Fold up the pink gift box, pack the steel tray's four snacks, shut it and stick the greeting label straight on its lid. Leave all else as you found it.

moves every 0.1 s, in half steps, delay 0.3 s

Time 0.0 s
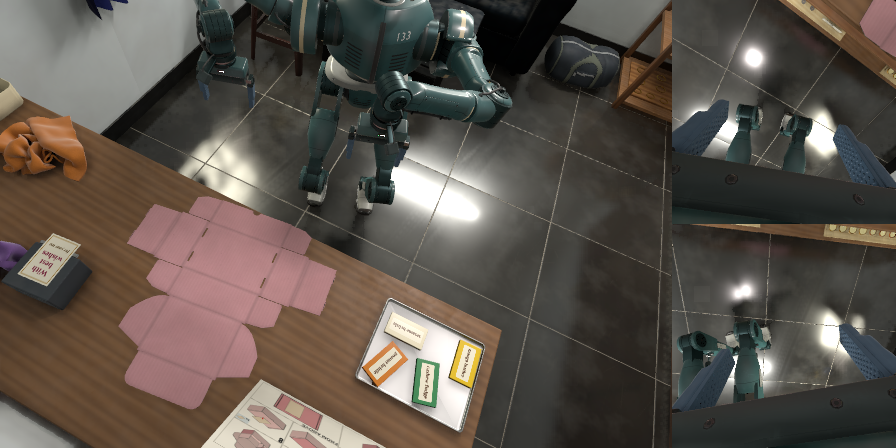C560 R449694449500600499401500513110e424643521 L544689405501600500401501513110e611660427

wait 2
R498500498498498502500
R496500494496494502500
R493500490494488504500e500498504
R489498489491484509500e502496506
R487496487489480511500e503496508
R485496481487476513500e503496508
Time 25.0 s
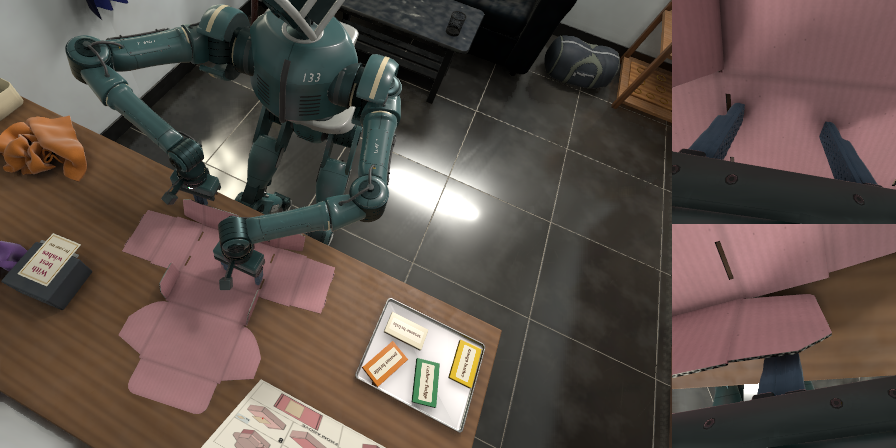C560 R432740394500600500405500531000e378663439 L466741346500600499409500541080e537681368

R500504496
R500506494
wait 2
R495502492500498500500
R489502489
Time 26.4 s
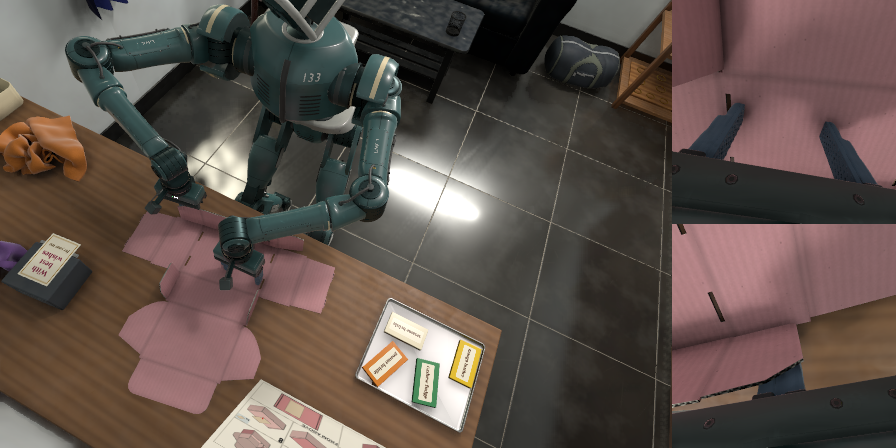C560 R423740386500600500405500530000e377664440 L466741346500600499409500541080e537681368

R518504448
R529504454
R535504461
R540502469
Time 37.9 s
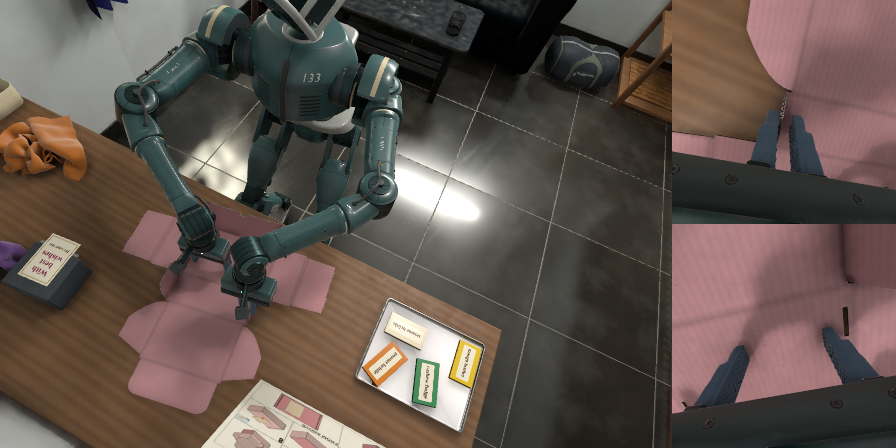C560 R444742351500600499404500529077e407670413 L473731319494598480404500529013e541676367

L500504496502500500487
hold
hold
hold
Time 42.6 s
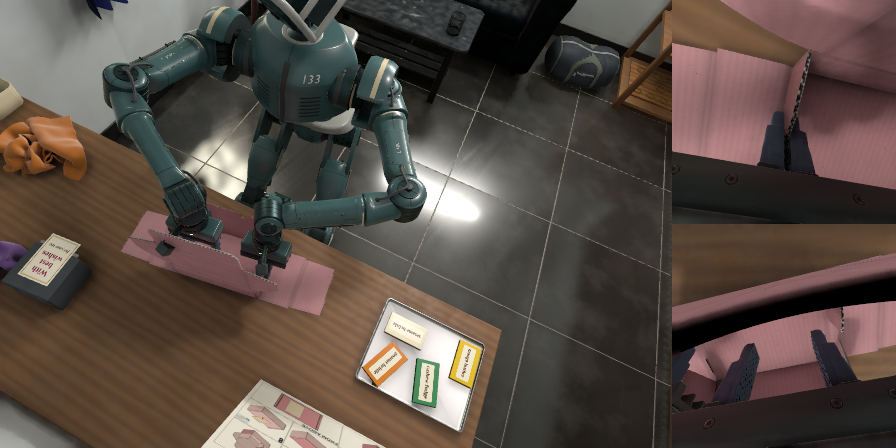C560 R441719354500600500405500530055e404659417 L480736344493598479404500529003e557677367

R468556530473500508500 L502514506498500500500
R487562513467498511500 L502514506498500502500
R496556502465498511500 L502514506496500502500
R500548498465500509500 L502516506496500500500
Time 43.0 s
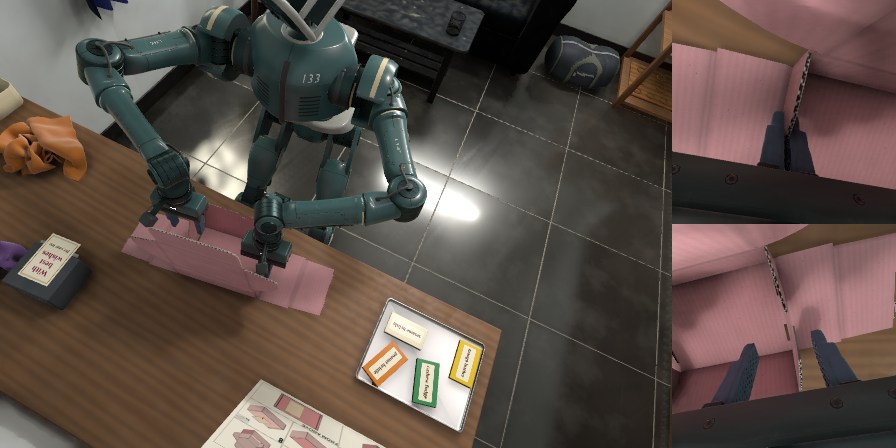C560 R431720366497600491404500529055e389655428 L480736344493597477404500529003e558677367

R500538496465500509503 L502516506498500500500
R500528494463500511500 L502516506498500500500
R500520494467500509491 L502516506
R502520496480500503500 L502516506500500500500
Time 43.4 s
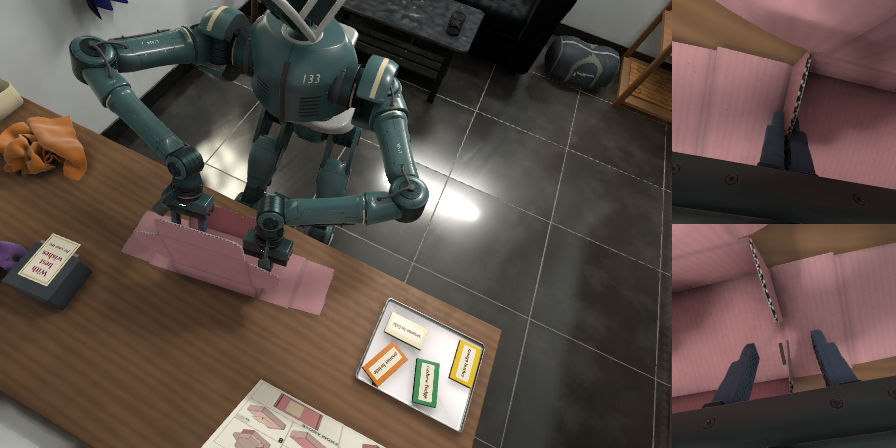C560 R429732366489593465404500529055e383658434 L480737344492596472404500529003e559677368

R502522496492500503486 L502518506498500500500
R499516484
R494508472500500500496
R492510469
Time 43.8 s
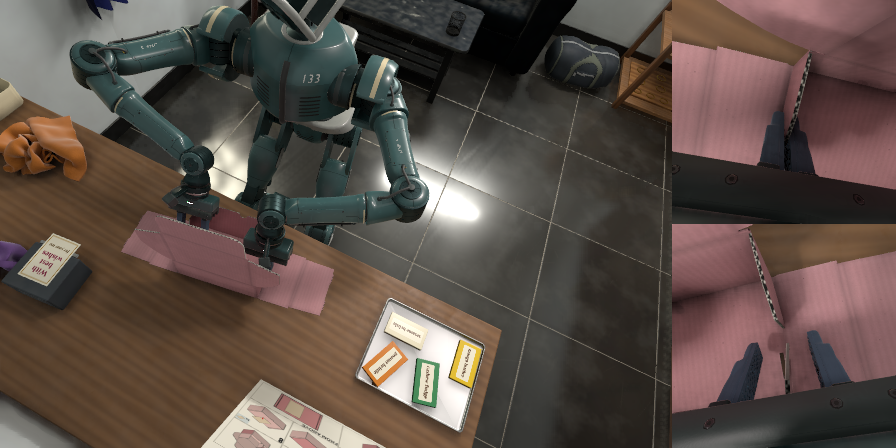C560 R430737365484584447404500529044e382661434 L480737345491595470404500529003e559678368

R494512468500500500495
R493516466
R496518468500500502487
R496522476
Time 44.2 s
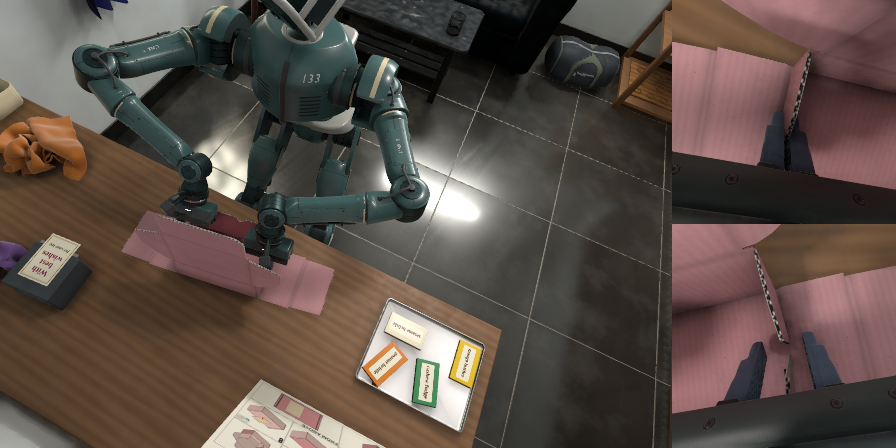C560 R428737360485583447404501529034e383662433 L480737345491595469404500529003e560678368

R497526486500502500484
R499530492
R502532494498500502488 L498516506
R502532496
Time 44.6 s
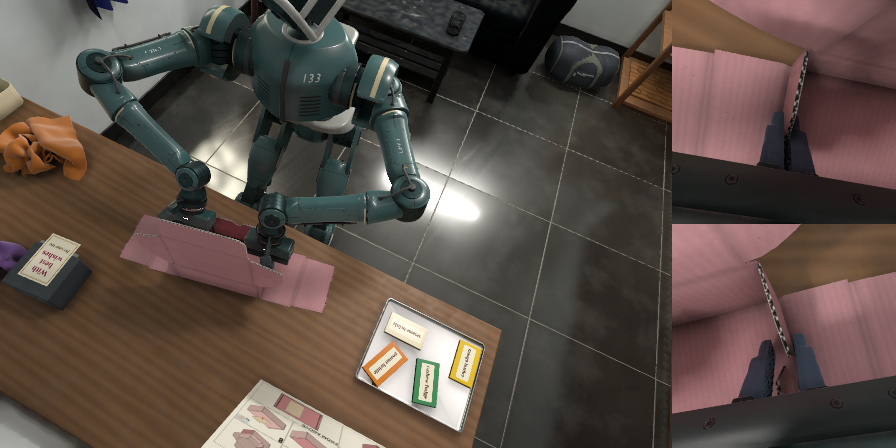C560 R428738356485584447404500528016e385663430 L481737345491595469404500528003e560678368

R500532496
hold
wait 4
L498516506502502500515
hold
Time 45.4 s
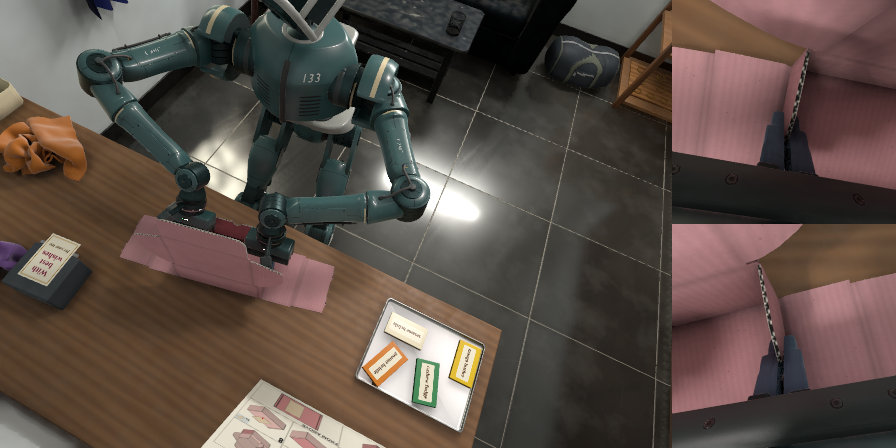C560 R428738355486584447404501527002e385664430 L481737345491595469404500528003e560678368

hold
hold
hold
hold
L500480504512498497500
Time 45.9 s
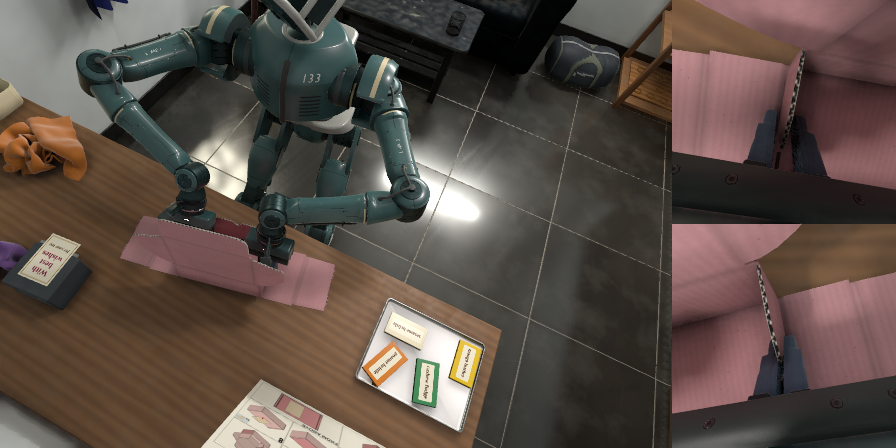C560 R429738355486584447404501526002e385664430 L481739345491595470404500529018e560678368

L503434510529496492500
L511404509537496489503
L525408506537496489503
L556440494527496492487
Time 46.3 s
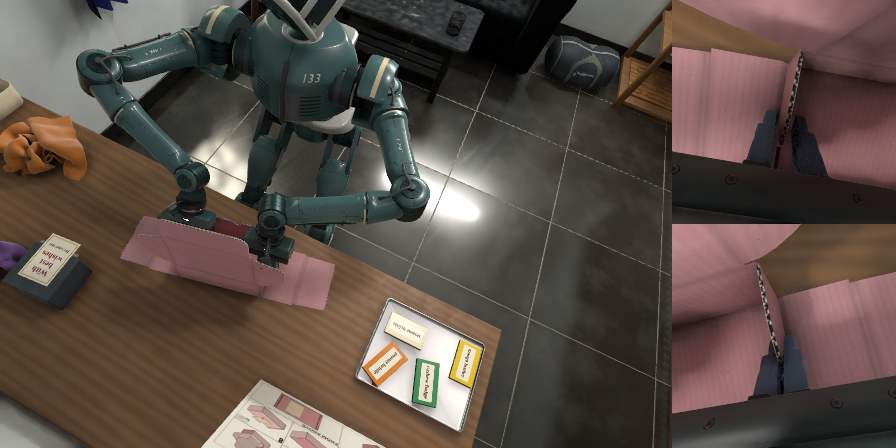C560 R429738355486584447404501526002e385664430 L481735346493597477404500528018e559678368

L593478479514498497500
L614512467504502500482
L614534465502504500500
L604554464502506498500
